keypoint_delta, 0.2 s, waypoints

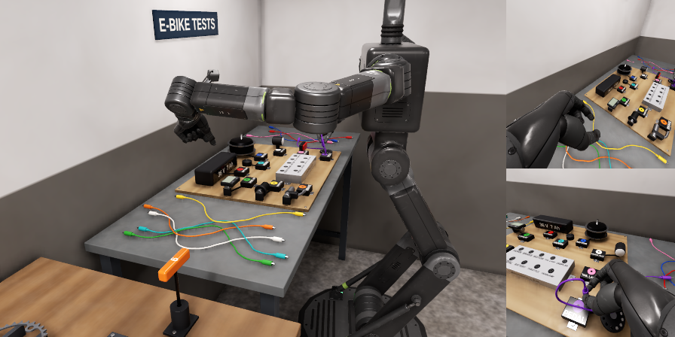R 306 508 1692, -19 85 -50, -93 0 36, 0, tips 16 36 124, 17 57 125, 7 45 63, -10 43 56, -22 41 51. L -133 305 1048, 45 82 36, 62 0 -78, 10, tips 15 -29 125, 15 -64 126, 6 -44 74, -10 -40 66, -21 -39 60. Base. Camera 1421, -1 35 94, 100 2 0

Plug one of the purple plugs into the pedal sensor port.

R498499500504499500503499498t506530486i505473486m500500500r500499500l500500500 L500500500503500497497500504t500500500i499500500m500500500l501500500 B500500500
